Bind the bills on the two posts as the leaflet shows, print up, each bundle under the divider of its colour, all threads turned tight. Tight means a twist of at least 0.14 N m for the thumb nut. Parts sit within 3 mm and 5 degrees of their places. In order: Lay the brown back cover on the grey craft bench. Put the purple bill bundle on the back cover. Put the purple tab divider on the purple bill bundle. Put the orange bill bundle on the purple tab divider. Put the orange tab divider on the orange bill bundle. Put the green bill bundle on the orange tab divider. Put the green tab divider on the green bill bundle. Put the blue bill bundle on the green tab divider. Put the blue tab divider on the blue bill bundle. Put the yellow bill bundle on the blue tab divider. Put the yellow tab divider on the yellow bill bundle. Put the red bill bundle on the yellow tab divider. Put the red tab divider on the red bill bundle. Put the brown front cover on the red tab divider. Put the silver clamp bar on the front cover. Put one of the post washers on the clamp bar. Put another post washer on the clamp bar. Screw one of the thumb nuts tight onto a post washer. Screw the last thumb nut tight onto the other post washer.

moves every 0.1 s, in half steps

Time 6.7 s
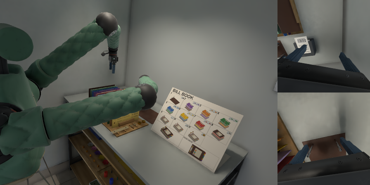C521 R522647549500600500576500565105e511571424 L455597609500600500468500595110e457502488

hold
R497496497500500500460
R497496499500500500460
R499496498502500499460
R499496498502500499460
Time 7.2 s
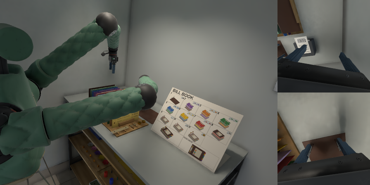C521 R522647549501600500576500565085e511571424 L455597609500600500468500595110e457502488

R499498496500500500490
R497498499500500500490
R497496499502500499490
hold
R499490496
R499476498
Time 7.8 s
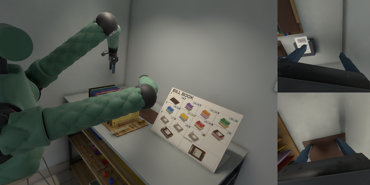C521 R522647549501600500576499565085e511571424 L455597609500600500468500595110e457502488

R499462498500500500500
R499458496
R499468496
hold
R499494498
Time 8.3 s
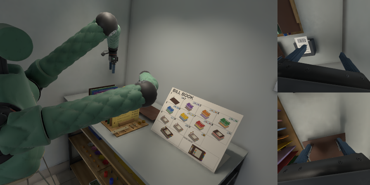C521 R522639549500600500576500565085e511567423 L454597609500600500468500595110e457502488

hold
hold
R499482496
R499466496
R497438499
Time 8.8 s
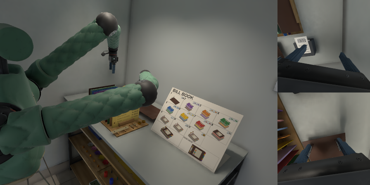C521 R522637549500600500576500565085e511566423 L455597609500600500468500595110e457502488

R496414500
R496396500e482460513
R496390500e478456515
R492386496
R484394487
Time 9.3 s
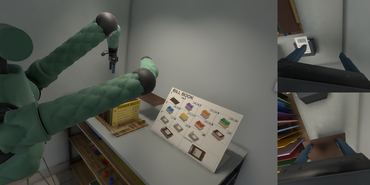C521 R521611549500600500576500565085e507553422 L454597609500600500468500595110e457502488

R470404466
R454424445
R440450426500498500500
R432474415
R437492406498498501500
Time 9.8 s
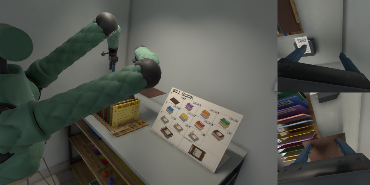C521 R508595534501600501576498565085e510540407 L454597609500600500468500595110e457502487

R447498404499498503500e525490424
R463500396499496503500e526494415
R483502391e528502408
R505502387498498501500e528510404
R522502389498498501500e526514403
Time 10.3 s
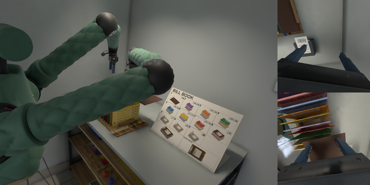C521 R501595507501600501574499567085e517537382 L454597609500600500468500595110e457502488

R535504393498498501500e523518402
R539506393498496501500e518518401
R540512395
R539520400
R538536402499498498500
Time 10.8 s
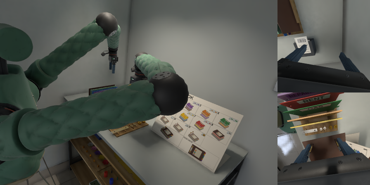C521 R511599480500600500573500569085e521540354 L454597609500600500468500595110e457502488

R538548407e511542415
R535562416500498500500e510546424
R530570427498498501500e509550439
R529580434498498501500e509554445
R527584441e508554452
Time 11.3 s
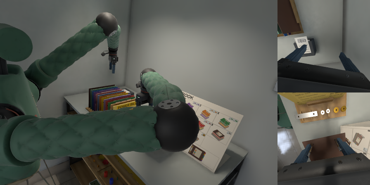C521 R521616459500600500571500570085e523551333 L455597608500600500468500595110e457502488

R526586443499498498500
R521586447
R517576460
R510568471500498500500
R505552485e506530498
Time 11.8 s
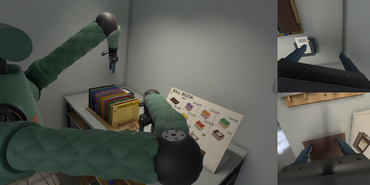C521 R526639447500600500570500572085e524564322 L455597608500600500468500595110e457502488

R502542493
R499530498
R497524499
R499512498
R500502500500500500520
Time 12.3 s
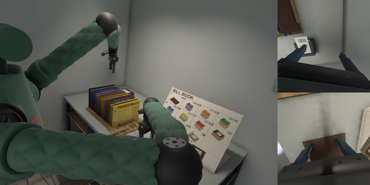C521 R527647446500600500570500572085e524567322 L455597608500600500468500595110e457502488

hold
hold
hold
hold
hold
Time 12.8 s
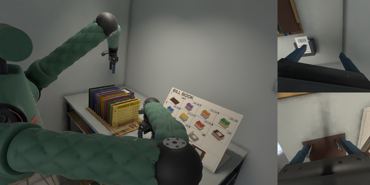C521 R527647446500600500570500572105e524568322 L455597608500600500468500595110e457502488

R497494499
R497482499
R498464501
R498440501
R497426499e494470502
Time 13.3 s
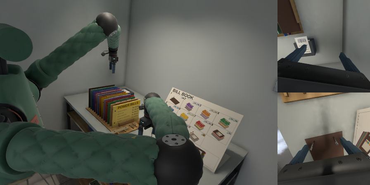C521 R527639446500600500570500572105e524565322 L455597608500600500468500595110e457502488

R497432499
R498450501
R498476501
hold
hold
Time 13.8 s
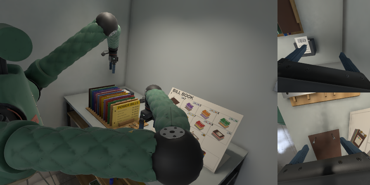C521 R527630446500600500570500572105e522560321 L455597608500600500468500595110e457502488

hold
hold
hold
R498498501
R496498501
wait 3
R498494501 L497494499
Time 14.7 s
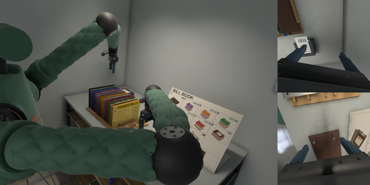C521 R527630446500600500570500572105e522560321 L455597608500600500468500595110e457502488

R498482501e503490507 L497482499e508498505
R497466499e503474507 L498466501e508480505
R497452499e502462506 L498452501e508468505
R497444499e503462507 L496444500e508468504
R498448501e503466507 L497450499e510472503
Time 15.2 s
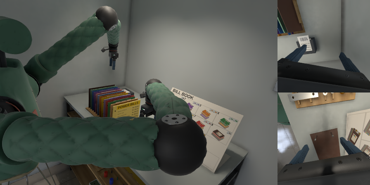C521 R527621446500600500570500572105e522551321 L454587608500600500468500595110e456494488

R500456500e505468507 L497456499e510472505
R500462500e505468507 L498462501e511472507
R498460501e505468507 L498460501e509470507
R496456500e505466507 L497458499e509470507
R497456499e505466507 L497456499e510470505
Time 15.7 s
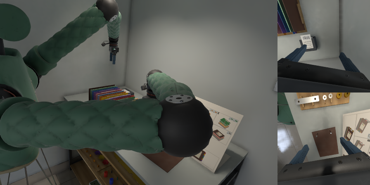C521 R527610446500600500570500572105e522540321 L455577608500600500468500595110e456483488

R497462499e505468507 L497462499e512472508
R497478499e505480509 L498478501e512482508
Re505496507 L498492501
hold
hold
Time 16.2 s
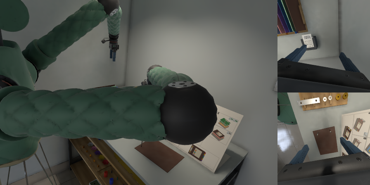C521 R527606446500600500570500572105e522534321 L455572608500600500468500595110e457477488

hold
hold
B500498501
R498496501 B499493504
B498486508
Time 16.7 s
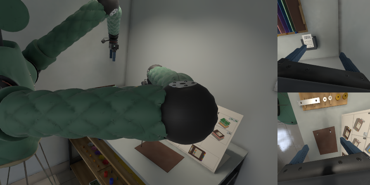C521 R527606446500600500569500572105e523534321 L454572608500600500467500594110e456477488

B496477512
B495469517
B495462521
B494457523
B493450527
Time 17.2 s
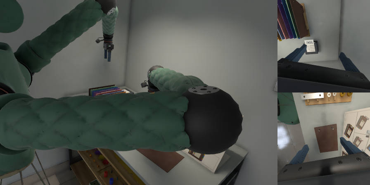C521 R527605440500600500564500576105e532534314 L444572596500600500461500592110e455477476

B493445530
B492441532
B492438533
B492437534
B492436535
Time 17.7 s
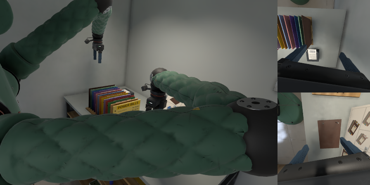C521 R530605429500600500555500584105e549534305 L429571574500600500450500587110e453477457

B491434536
B491437534
B492437534
B493441532
B493444530
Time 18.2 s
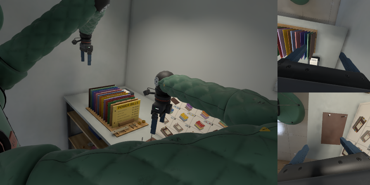C521 R534605417500600500544500590105e568534297 L415571549500600500440500580110e454477436

B493449527
B493455524
B494462521
B496468517
B497476513
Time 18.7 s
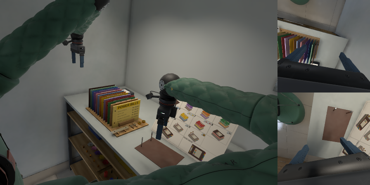C521 R537605410500600500536500593105e582534293 L408571531500600500433500574110e456477422

B498484509
B499493504
hold
hold
hold
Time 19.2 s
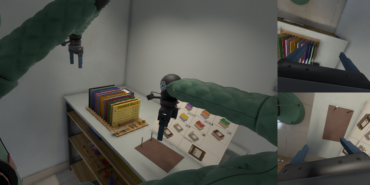C521 R538606409500600500534500594105e585534293 L406572528500600500432500573110e457477419

hold
R489498504501502504460 L486498497500500504460
R473498514503506507460 L467500497497502510460
R449496530502514512460 L441502501492504518460
R428494542504518518460 L415504502488506526460e510540543
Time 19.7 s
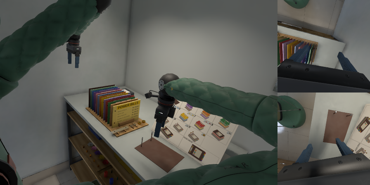C521 R533605412494600502539501592067e584536296 L400572527493600497433497574087e458480421

R418496548507522523460 L400506501486508531460e507544548
R414494549506524528460 L388502497487508533460
R421490545507522529500e495528544 L388496491485506535466
R427490540507522531500e498534535 L385490483486506537500
R436488535506522532500 L386486474486504537500
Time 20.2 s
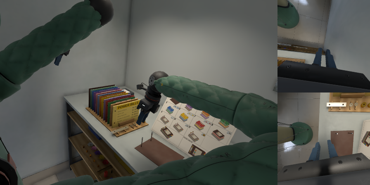C521 R512604425472595510556508582025e583541306 L371573527463592486440488579014e459490432

R443486530504520533500 L387482467485502535500e519564540
R452486525504518533500 L391476460484500538500e520564535
R457484522504516533500 L391472453484500538500e522566535
R462482518504516535500 L394466446484498538500e523572534
R468480516504516535500 L399460442486496537500e523574532
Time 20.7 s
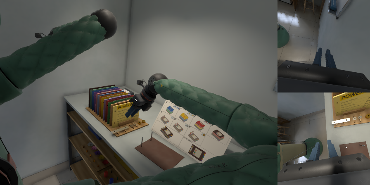C521 R499601432447583519564524573025e584551309 L342567516436572474446481582014e462503441

R473480514504514535500 L407456434486494537500e523576528
R477478513503514535500 L412452430485494535500e521578528
R481480511503514535500 L416448425485492535500e521582528
R485478510503512535500 L424444422485490535500e519582527
R489476506503510537500 L432442416488488537500e517588528
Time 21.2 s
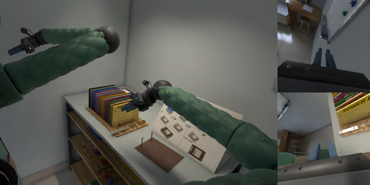C521 R493596436427562529562543565025e586565306 L319555498419545462447475581014e465519448

R495476504503510537500 L437438412488488537500e515594529
R501476504501510538500 L444432408485486535500e509598531
R505476502501508538500 L453432409487484535500e503596531
R511474500503506537500 L461430408487482535500e501602532
R515472499503504537500 L469428407489482534500e495602532
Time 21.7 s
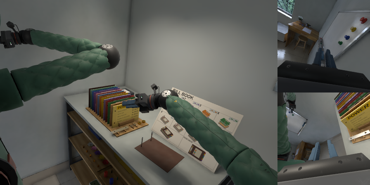C521 R494590438413534536549562561025e586583301 L306538475416514447446467577014e466540456

R520474497501504538500 L478428408489480534500e490600531
R526476495501502538500 L486424405489478534500
R531476493501500538500 L495426408490478531500
R535478491501498538500 L502426409490478531500e473600531
R541478491501496538500 L511426410490476531500e469596531
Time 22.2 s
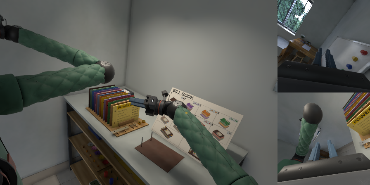C521 R501584437407503537527575561025e583603296 L303519451428485432443458570014e459562466

R544478488501494538500e477576500 L521426413492474531500e462592529
R546482487501492536500 L530428416492474531500e457594529
R543478488501494532500 L536424418493474533500e451584529
R531490491500494523500 L541432421494474530500
R517492494501496515500 L548434429496474529500
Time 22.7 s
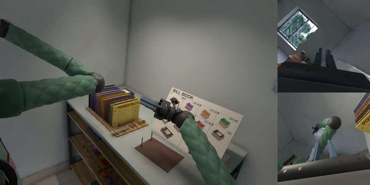C521 R512580435409476532501579562025e578618294 L311500430452464420440446560014e445580476

R507494495 L558436433496472529500e443572524
L564440437498472529500e442566522
L571440439498472529500e438562521
L576446446500472528500e430554520
L582450452500470528500e434548518
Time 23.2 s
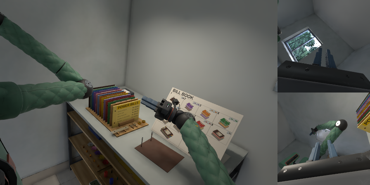C521 R513579434409473532498578562025e578619294 L329485415483454413443433547014e426593484

L590452456502470527500e430544518
L591458464502470527500e435538516
L597460468502470527500
L601466473504470528500
L606472480506470528500e432524513
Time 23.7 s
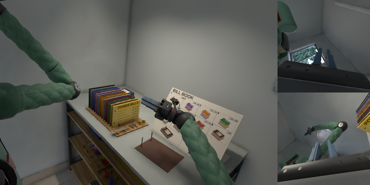C521 R513580434409473532498578562025e578619294 L354474407518456412451418530014e405599489

L607478490506472528500e441520509
L613482494506472528500e439516508
L618490501508472527500e438512506
L618496507510472526500e443510507
L616502514510472526500e446506505
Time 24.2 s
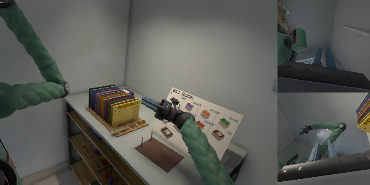C521 R513580434409473532498578562025e578619294 L384471407548470418467407514014e389599493

L614508519511472528500e453502505
L614516524512474527500
L609520529512476526500
L608526537514478525500e462502501
L594530535513480523500e475502501
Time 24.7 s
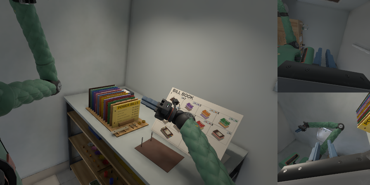C521 R513579434409473532498578562025e578619294 L414476415570493429488401499014e377597494

L559520521507488514500
L519504506504494505500
hold
hold
hold
